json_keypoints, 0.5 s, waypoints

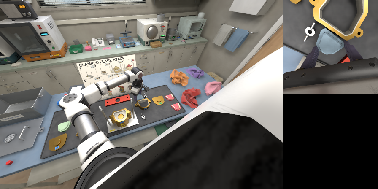R 661 -293 34, -1 0 -100, -52 86 0, 69. Base. Camera 235 -44 614, 55 -37 -75, -56 -83 0
{"arm": {"points": [662.1, -293.0, 153.9, 684.2, -331.1, 33.8, 638.2, -255.1, 34.0]}, "base": [0.0, 0.0, 0.000]}

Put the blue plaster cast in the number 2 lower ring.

{"arm": {"points": [662.2, -293.0, 155.4, 680.3, -324.4, 35.3, 642.5, -262.0, 35.5]}}
